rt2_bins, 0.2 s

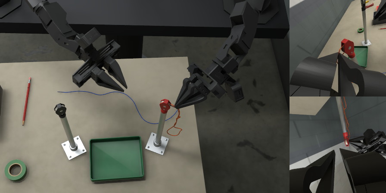R 558 6 289, 66 74 -10, -75 66 -3, 11. L 614 150 298, 59 -67 -46, -75 -24 -62, 2. Camera 1031 22 1178, -45 4 -89, 1 100 4

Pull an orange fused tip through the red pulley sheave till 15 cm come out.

0 128 128 128 128 128 128 214 128 128 128 128 128 128 250
